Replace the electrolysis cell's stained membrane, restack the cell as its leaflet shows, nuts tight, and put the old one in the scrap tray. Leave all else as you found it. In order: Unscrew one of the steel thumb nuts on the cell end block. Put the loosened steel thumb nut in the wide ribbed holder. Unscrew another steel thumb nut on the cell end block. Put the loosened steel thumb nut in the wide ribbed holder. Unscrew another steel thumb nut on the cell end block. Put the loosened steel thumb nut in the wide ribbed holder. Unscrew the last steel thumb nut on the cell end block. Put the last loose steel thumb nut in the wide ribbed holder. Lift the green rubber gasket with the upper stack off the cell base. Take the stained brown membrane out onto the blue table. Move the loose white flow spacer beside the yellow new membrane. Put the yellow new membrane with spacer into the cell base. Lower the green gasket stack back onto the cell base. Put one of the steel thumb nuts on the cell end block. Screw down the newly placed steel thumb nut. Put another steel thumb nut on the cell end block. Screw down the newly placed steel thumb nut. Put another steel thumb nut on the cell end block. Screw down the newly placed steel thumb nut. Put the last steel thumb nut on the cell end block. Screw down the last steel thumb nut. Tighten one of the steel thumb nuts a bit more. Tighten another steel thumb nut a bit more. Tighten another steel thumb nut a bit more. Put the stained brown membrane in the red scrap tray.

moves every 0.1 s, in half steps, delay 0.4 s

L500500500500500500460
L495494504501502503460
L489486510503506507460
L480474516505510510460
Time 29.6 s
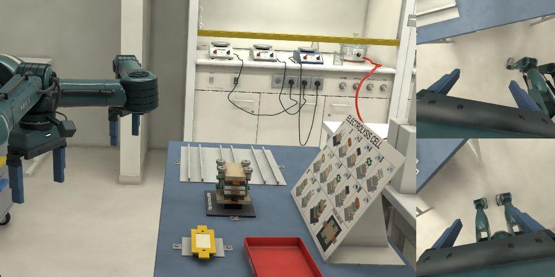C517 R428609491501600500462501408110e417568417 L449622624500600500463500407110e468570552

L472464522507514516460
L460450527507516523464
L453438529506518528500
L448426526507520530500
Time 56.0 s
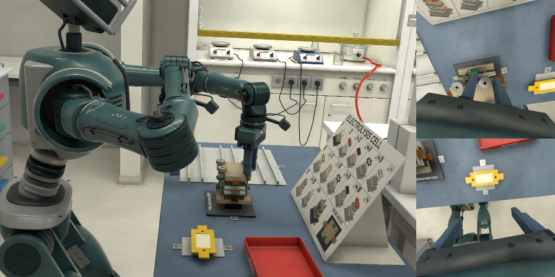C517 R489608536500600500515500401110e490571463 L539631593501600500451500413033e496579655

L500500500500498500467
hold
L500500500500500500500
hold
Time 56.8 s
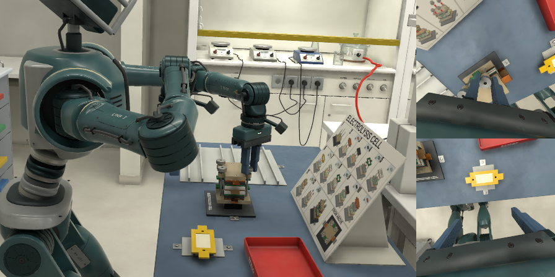C517 R489608536500600500515500401110e490571463 L539631592501600500427500432024e496579655

L500500500502384501500
L499500497502382501500e499508497
L499500497500382500500
L499500494500384500500
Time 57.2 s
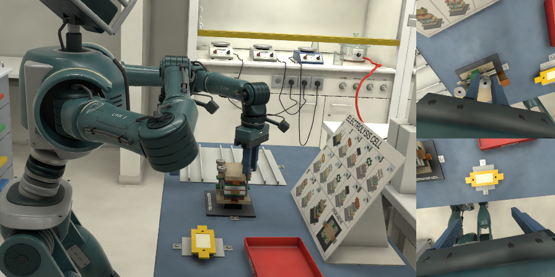C517 R489608536500600500515500401110e490571463 L539631593501600500452500413024e495579655

L499500494500384500500
L500500493500384500500
L501500491500384500500
L502500489500384500500
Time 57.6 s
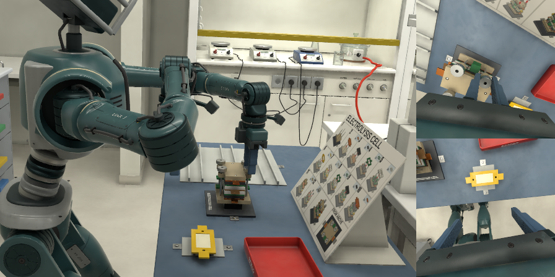C517 R489608536500600500515500401110e491572463 L539631593501600500533500406024e495581655

L504500490500382500500
L505500489498382499500e502510494
L506500490499384497500e500516493
L507500488499384497500e500514493
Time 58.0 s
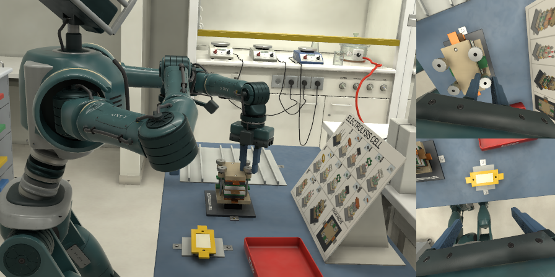C517 R489608536500600500515500401110e491572463 L539631594501600501592500461024e495581655

L509500489499382497500
L511500490498382496500
L513500491499384494500
L513500491500382496500
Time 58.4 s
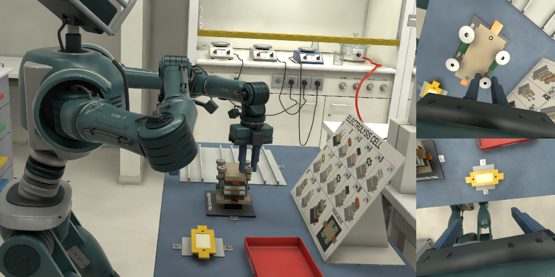C517 R489608536500600500515500401110e491572463 L538630594499600501590500543024e495583654

L513500494500382496500
L513500494500382496500
L514500497502382497500
L513500499502382497500
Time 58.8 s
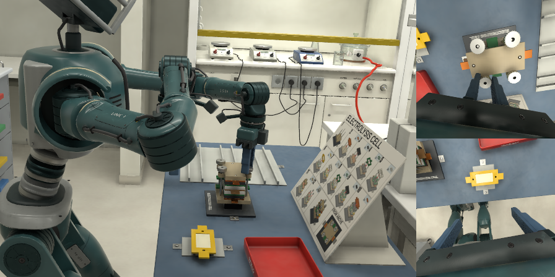C517 R489608536500600500515500401110e490571463 L537630593499600500529500596024e495585654

L513500499502382497500
L512500500504382498500
L511500502504384498500
L508500503504384498500
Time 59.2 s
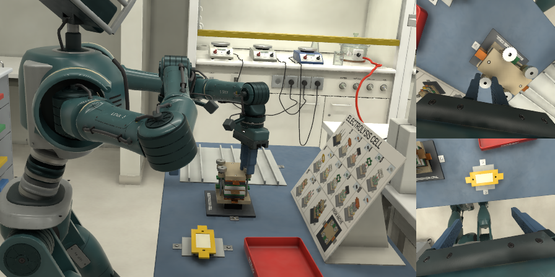C517 R489608536500600500515500401110e490571463 L538630593499600499448500585024e495587654

L508500503503390499500e498514496
L506500502501428498500e500514493
L503500502501472498500
L503500502
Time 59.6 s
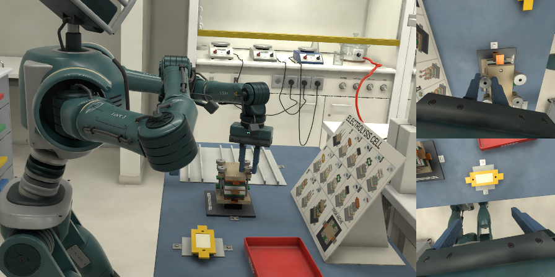C517 R489608536500600500515500401110e490571463 L538630592500600499402500518024e495588653

hold
L503500502501500498514
L503500502501500498509
hold
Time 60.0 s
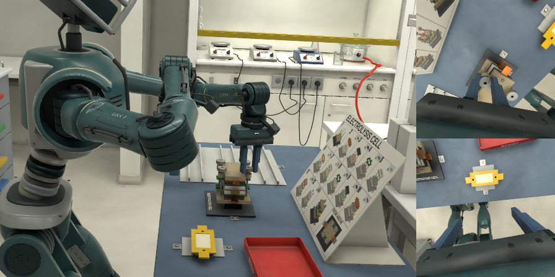C517 R489608536500600500515500401110e490571463 L539630592501600499406500466024e495591652

hold
L500500500500508500500
L500500500500546500500
L500500500500590500500
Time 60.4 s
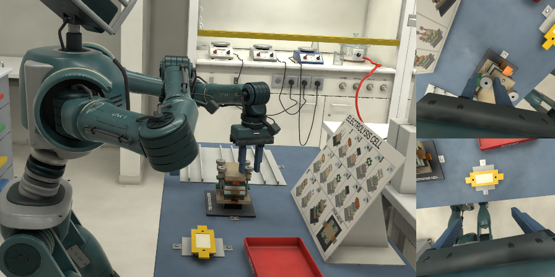C517 R490608536500600500515500401110e490571463 L539630593501600499406501466033e495591652

L500500500500612500500
L500500500500616500500
L500500500500616500500
L500500500500618500500
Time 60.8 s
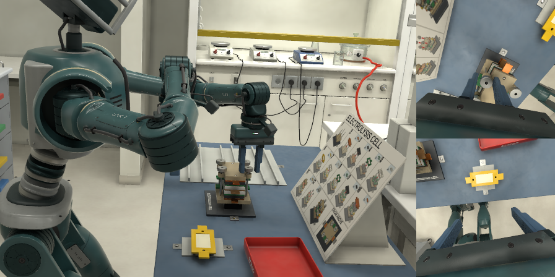C517 R489608536500600500515500401110e490571463 L539630593501600500401501487033e495590652

L500500500499618502500
L500498500499618502500
L500500500498616499500
L500500500498616499500
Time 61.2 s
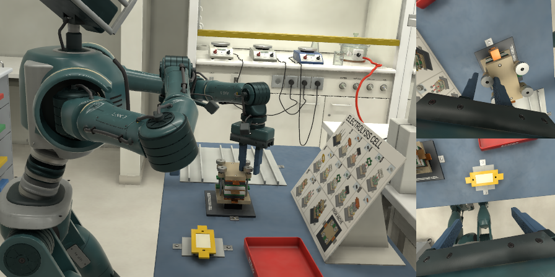C517 R489608536500600500515500401110e490571463 L539630593501600500424501565033e495588653

L500500500500616500500
L500500500500618500500
L500500500500618500500
L500500500500616500500
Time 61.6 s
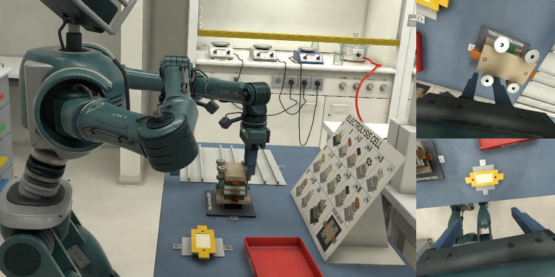C517 R489608536500600500515500401110e490571463 L539630593501600500498500600033e495585653

L500500500499616502500
L500498500497616501500
L500498500498616499500
L500500500500618500500
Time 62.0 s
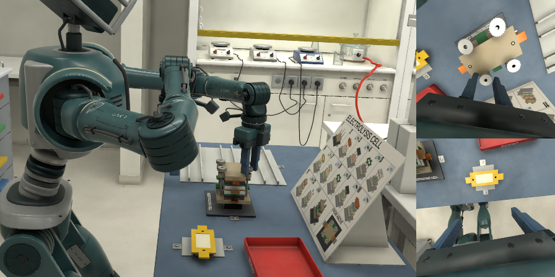C517 R489608536500600500515500401110e490571463 L539630593501600501573499568033e495583654

L500502500500618500500
L500500500500618500500
L502500501500616500500
L500498500500616500500
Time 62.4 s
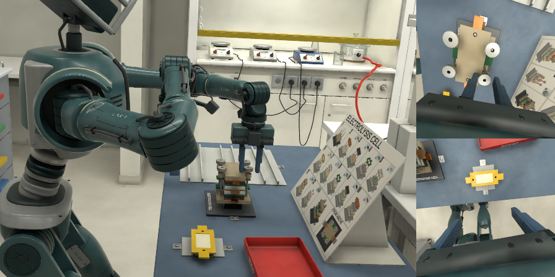C517 R489608536500600500515500401110e490571463 L539630593501600500600499492033e495582654

L501500498499616502500
L500500500499616502500
L500500500500618500500
L500500500500618500500
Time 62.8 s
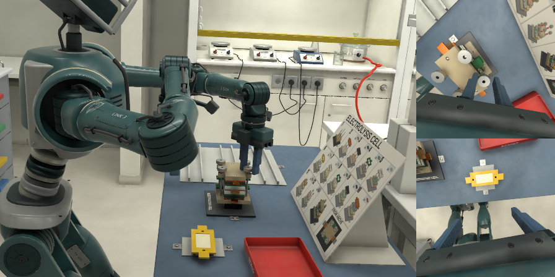C517 R489608536500600500515500401110e490571463 L539630593501600500560500420033e496581654

L500500500500616500500
L500500500500608500500
L500500500500570500500
L500500500500528500500
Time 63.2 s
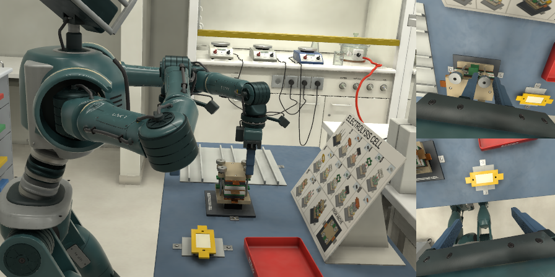C517 R489608536500600500515500401110e490571463 L539630593501600500480500402033e496580654

hold
hold
L500500500500500500467
hold
